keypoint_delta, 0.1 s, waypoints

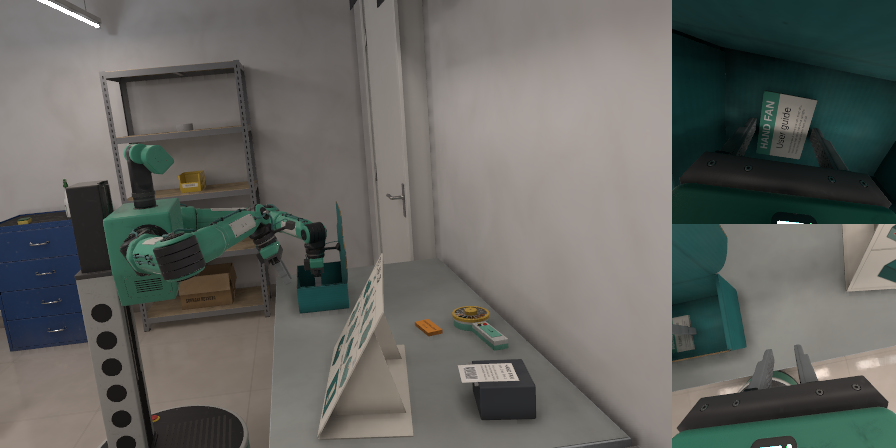R -193 486 1577, 38 93 0, 4 -1 -100, 30. L -119 629 1878, -1 100 0, 7 0 -100, 80. Base. Camera 647, -2 21 98, 100 9 0

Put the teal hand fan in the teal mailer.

R500501500501499500501499500 L500422500500500500501500500
